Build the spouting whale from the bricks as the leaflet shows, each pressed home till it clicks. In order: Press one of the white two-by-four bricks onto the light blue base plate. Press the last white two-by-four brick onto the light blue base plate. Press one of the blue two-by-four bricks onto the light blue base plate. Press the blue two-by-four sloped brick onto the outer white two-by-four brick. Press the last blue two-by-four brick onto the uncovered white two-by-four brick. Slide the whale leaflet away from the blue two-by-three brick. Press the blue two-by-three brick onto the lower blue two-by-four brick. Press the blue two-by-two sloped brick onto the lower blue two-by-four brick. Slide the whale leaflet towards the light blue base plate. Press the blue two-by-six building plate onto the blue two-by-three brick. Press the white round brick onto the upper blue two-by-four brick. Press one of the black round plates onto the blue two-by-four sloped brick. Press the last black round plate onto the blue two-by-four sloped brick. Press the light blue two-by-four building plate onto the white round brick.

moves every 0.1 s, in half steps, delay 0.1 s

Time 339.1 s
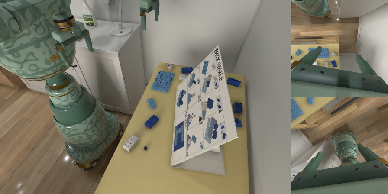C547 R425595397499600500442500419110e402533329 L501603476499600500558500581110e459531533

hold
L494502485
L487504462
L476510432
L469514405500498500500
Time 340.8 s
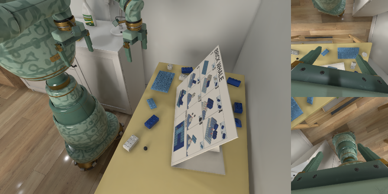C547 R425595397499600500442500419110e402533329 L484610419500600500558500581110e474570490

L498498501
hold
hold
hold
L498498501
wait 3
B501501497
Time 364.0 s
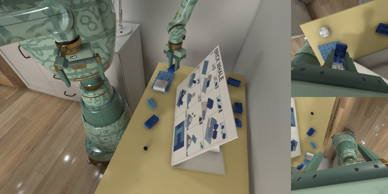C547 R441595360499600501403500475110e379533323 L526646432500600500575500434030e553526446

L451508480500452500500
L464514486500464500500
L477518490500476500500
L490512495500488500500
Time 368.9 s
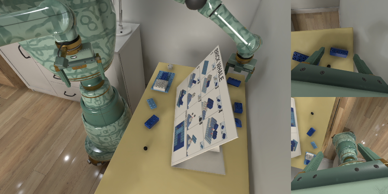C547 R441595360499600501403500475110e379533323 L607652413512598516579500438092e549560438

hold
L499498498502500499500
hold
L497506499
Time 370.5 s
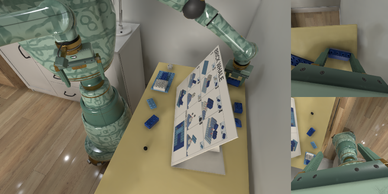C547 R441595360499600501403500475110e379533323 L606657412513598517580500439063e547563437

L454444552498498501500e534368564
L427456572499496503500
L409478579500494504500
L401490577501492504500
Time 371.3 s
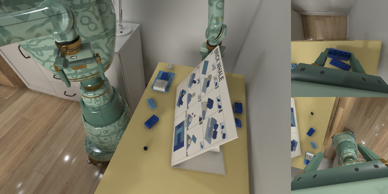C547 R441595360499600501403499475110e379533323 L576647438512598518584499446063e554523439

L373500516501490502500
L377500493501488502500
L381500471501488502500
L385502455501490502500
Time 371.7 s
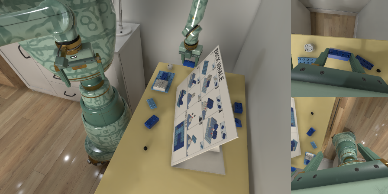C547 R441595360499600501403500475110e379533323 L550647442510598519588500453063e553522443

L392502439500490500500
L403502429500490500500
L408502420500492500500
L418504418500492500500
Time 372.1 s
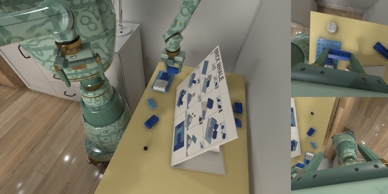C547 R441595360499600501403500475110e379533323 L523647427508598520592500460063e553539447

L435506429500494500500
L451510442500496500500
L469514459
L482514477500498500500
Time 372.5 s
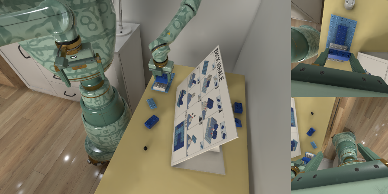C547 R441595360499600501403500475110e379533323 L510648412507598520593501464063e548558446

L493508492
hold
hold
hold
hold
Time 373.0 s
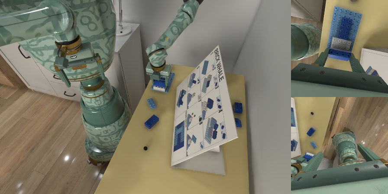C547 R441595360499600501403500475110e379533323 L509650410507598520593500464063e548560446

L500502500
L501506502499500498500
L501508502
L498506501
L498508501
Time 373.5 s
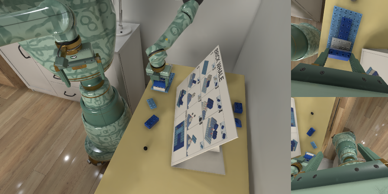C547 R441595360499600501403500475110e379533323 L509651410508598520593500464063e547561446

L500512500
L500518500
L500522500
L500520500
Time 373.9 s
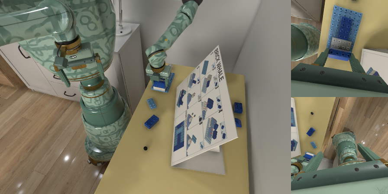C547 R440595360499600501403500475110e379533323 L509652410508598520593499464063e547562446

L500518500
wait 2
L500508500
L500500500500500500500
L498498501
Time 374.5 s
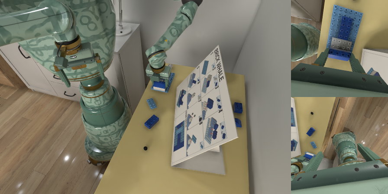C547 R440595360499600501403500475110e379533323 L509652410508598520593499464063e547562446

L498498501500500500516
hold
hold
hold
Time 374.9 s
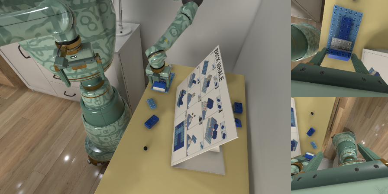C547 R441595360499600501403500475110e379533323 L509652410508598520593499464079e547562446

hold
hold
L500476500
L497454493499496498513
L488454458494474496500
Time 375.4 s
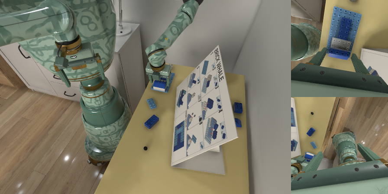C547 R441595360499600501403500475110e379533323 L509649410509598520593499464079e547561446

L479466420488452496500
L474482401485440495500
L472494395485436495500
L472500395486436497500
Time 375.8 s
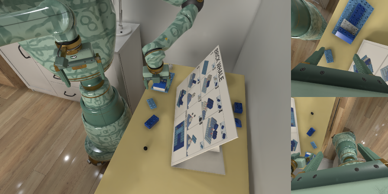C547 R441595360499600501403500475110e379533323 L504643393506599514600494500092e546566440

L472500395487434499500
L472502395487434501500
L472508395486436501500
L476518413487446501500
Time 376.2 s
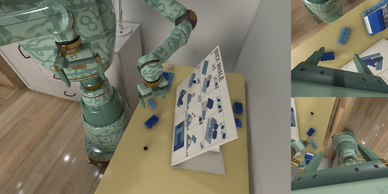C547 R441595360499600501403500475110e379533323 L497643366501600505585496553092e536582425

L481528430490458502500
L489534457494472500500
L495534481496486500500
L498522494
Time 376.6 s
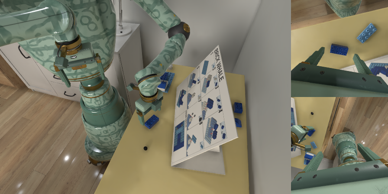C547 R441595360499600501403500475110e379533323 L495650356500600501570499571092e529588419

hold
L501502502500500500500
hold
hold
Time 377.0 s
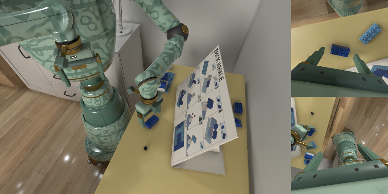C547 R441595360499600501403500475110e379533323 L495651356500600500570500571092e529588419

L504510500
L507524502500502500500
L504528500
L503524501
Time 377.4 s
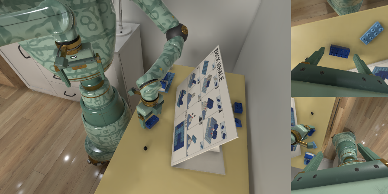C547 R441595360499600501403500475110e379533323 L496655356500600501571500571092e528589420

L501518502
L500512500498500501460
L498504501498500501460
L498500501500500500460
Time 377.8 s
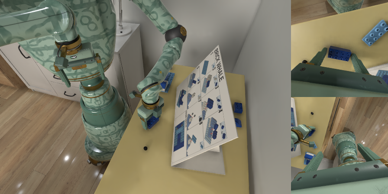C547 R441595360499600501403500475110e379533323 L496658355499600500571500571062e527590420

L501500502500500500490
L500496500500500500490
L501474502499502498490
L501446508500504500500
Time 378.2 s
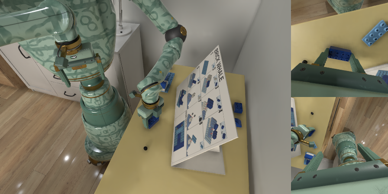C547 R441595360499600501403500475110e379533323 L496656356500600500571500570062e528589420

L510428537500520500500
L518426568500538500500
L525448596502552499500
L529476611502560499500
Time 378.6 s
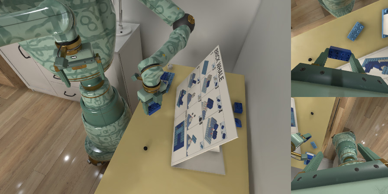C547 R441595360499600501403500475110e379533323 L499642369500600499586500550062e539578430

L530492619502566499500
L531498623502568499500
L531500621500566500500
L528500616501564502500
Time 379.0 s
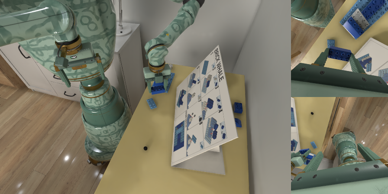C547 R441595360499600501403500475110e379533323 L505642392500600499600500509062e547562443

L526502604501558502500
L522506588500548500500
L514514563502534499500
L509518539502522499500
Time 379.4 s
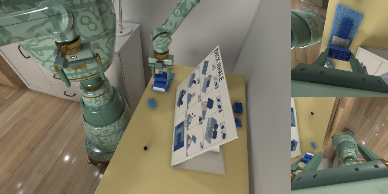C547 R441595360499600501403500475110e379533323 L511643413500600499595500470062e553539446

L505512519500510500500
hold
hold
hold
hold
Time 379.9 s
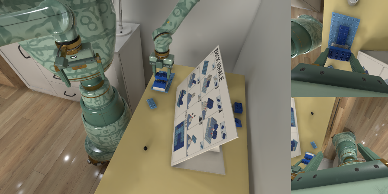C547 R441595360499600501403500475110e379533323 L512645417500600500593500464062e553538447

hold
L499500498
hold
L500500500
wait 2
L500512504
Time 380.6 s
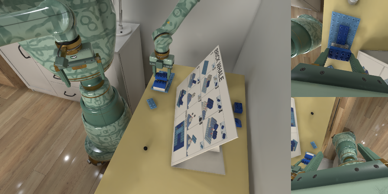C547 R441595360499600501403500475110e379533323 L512645417500600500593500464062e553538447

L500524506502498499500
L501524504
L500518500
L499512498
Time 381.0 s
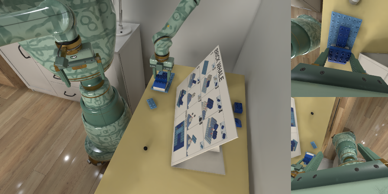C547 R441595360499600501403500475110e379533323 L512650417500600501593500464062e552543448

L499508496
L499506498
L498506501
L498508501
